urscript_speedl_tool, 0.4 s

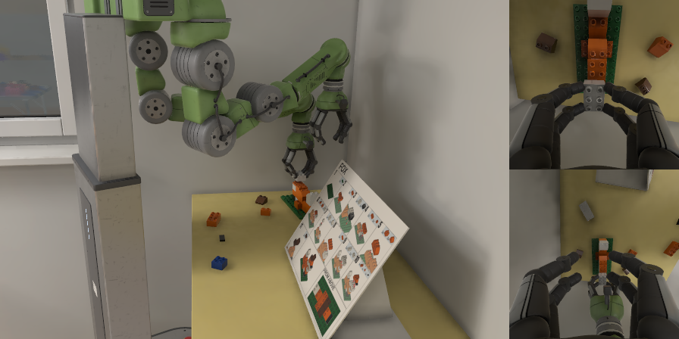R 235 384 1408, 0 100 0, -96 0 -28, 43, tips 18 -29 147, 18 29 147, -18 28 147, -18 -28 146. L 160 550 1553, 0 100 -1, -96 0 -27, 25, tips 19 20 145, 18 -21 146, -18 -21 146, -18 20 146. Base. Camera 654, 0 33 94, 100 -1 0

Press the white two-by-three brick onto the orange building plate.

speedl(in_tool([0.000, 0.001, -0.001, 0.00, 0.00, 0.00]), a=5) # right
rq_move(169) # right
set_thumb([0.000, 0.000, 0.000]) # right
set_index([0.000, 0.000, 0.000]) # right
set_middle([0.000, 0.000, 0.000]) # right
set_ring([0.000, 0.000, 0.000]) # right
speedl(in_tool([0.001, 0.001, 0.004, 0.00, 0.00, 0.00]), a=5) # left
rq_move(235) # left
set_thumb([0.000, 0.000, 0.000]) # left
set_index([0.000, 0.000, 0.000]) # left
set_middle([0.000, 0.000, 0.000]) # left
set_ring([0.000, 0.000, 0.000]) # left
set_base([0.000, 0.000, 0.000])
